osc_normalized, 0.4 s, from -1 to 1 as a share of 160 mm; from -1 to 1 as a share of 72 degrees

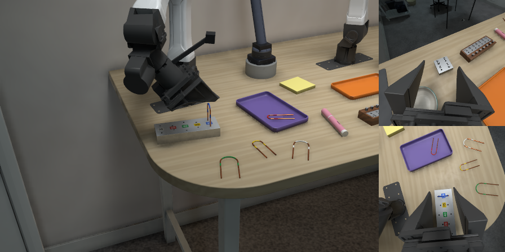R 245 -311 110, 17 58 -80, 98 -18 8, 51. L 382 312 82, 72 -50 -48, -64 -74 -20, 75. Camera 1068 -732 571, -79 34 -51, 42 91 -4

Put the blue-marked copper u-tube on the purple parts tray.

[-0.010, -0.026, -0.049, 0.019, 0.038, -0.047, -0.37, 0.000, 0.000, 0.000, 0.000, 0.000, 0.000, -1.00]
